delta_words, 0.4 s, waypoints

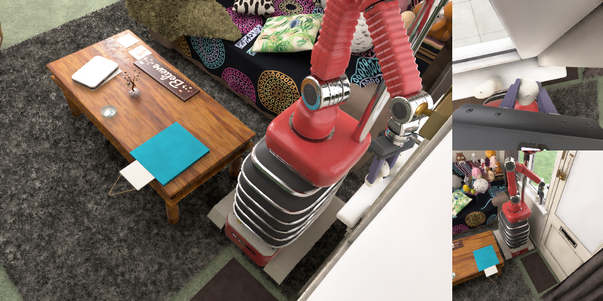R 531 913 616, 5 99 -13, -90 -1 -43, 40. Camera 1871, 5 80 60, 100 -7 0

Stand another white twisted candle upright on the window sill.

R right 26 down 29 ccw 4 tipright 1 close 27
